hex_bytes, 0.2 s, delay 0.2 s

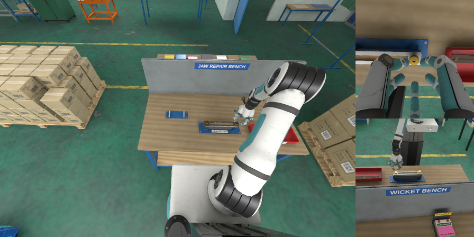R 462 792 529, 1 100 1, 58 1 -81, 49, tips 0 -32 146, 30 -10 147, 19 26 146, -19 26 147, -31 -10 147. Base. Camera 944, 0 83 56, 100 0 0

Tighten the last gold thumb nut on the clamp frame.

78A8AD78E7E6850459B19800800800800800800800800800800800800800800800800800800
